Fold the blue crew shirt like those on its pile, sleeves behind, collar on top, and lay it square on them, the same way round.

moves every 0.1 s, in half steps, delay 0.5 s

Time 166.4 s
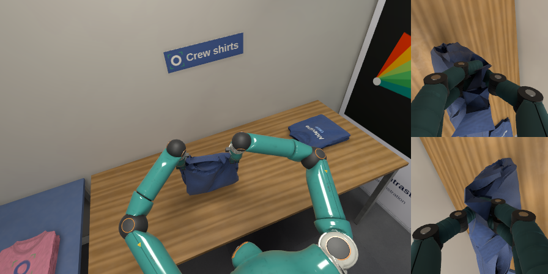C542 R512698431489586550496550414000t500488644i512504647m488506645e589674400 L451698429488586550503450586000t500508643i512496647m488492643e424674339

R497498472500520508500e494476491 L507496517500522508500
R497498472500522508500e494474489 L507498517500522508500
R495496473500522508500e490476490 L507496515502520508500
R494498471500520508500e490476490 L507498515502520508500
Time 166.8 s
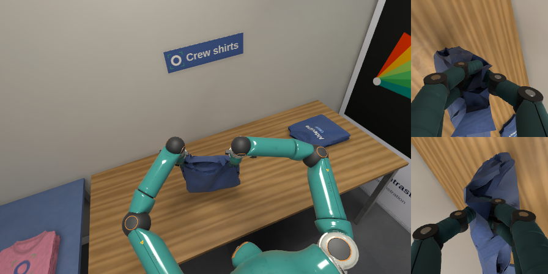C542 R513698426491586551483549415000t500489644i512504647m488506645e589670398 L451698432491586550517452586000t500508643i512496647m488492643e426674341

R495502473500520508500e490474490 L507502515500520508500
R493498475502520508500m500480489e488476490 L511498516502520508500
R493496475502520508500e484482491 L513496516504520507500
R493496473502520508500t500528483e484480489 L513496514504520507500
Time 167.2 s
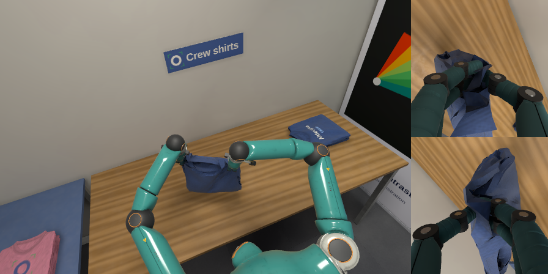C542 R512698420494585552466547418000t500489644i512504647m488506645e588665396 L453698436493586551534454582000t500508643i512496647m488493643e428674343

R491498473502520508500e483474485 L513496514502520508500
R489502474502520508500e479478488 L513502514502522508500
R489498476502522508500e477482488 L513498514504520507500
R489498476502522508500e479478486 L513498512504520507500
